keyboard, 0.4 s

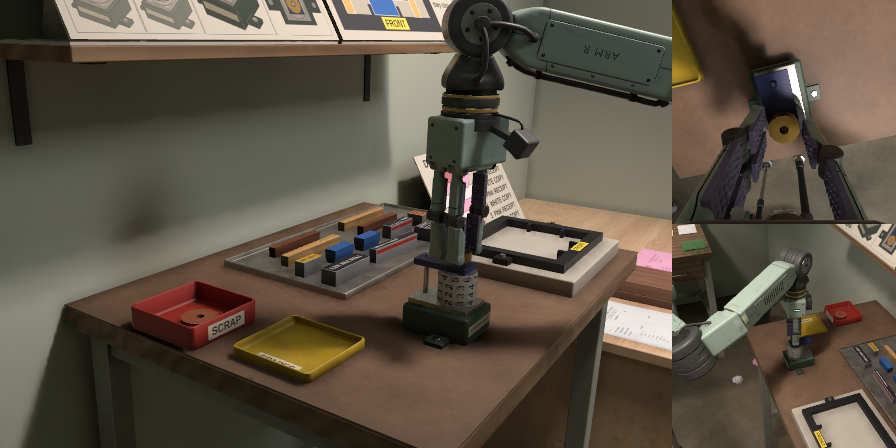R 151 233 753, 0 100 0, 76 0 65, 35. Camera 348, 0 27 96, 100 -1 0

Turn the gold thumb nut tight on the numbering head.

> q26
